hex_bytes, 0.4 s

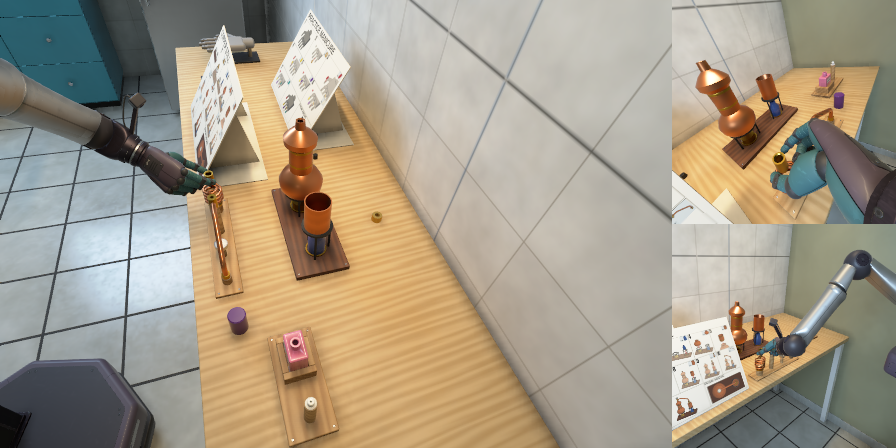R -262 597 652, 61 64 47, 61 0 -79, 18, tips 15 24 124, 15 71 125, 6 43 74, -10 40 66, -21 39 60. Base. Camera 724, 6 75 66, 100 -8 0

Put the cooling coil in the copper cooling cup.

800800800800800800E8880283E8018027CC801800800800800800800800800800800800800
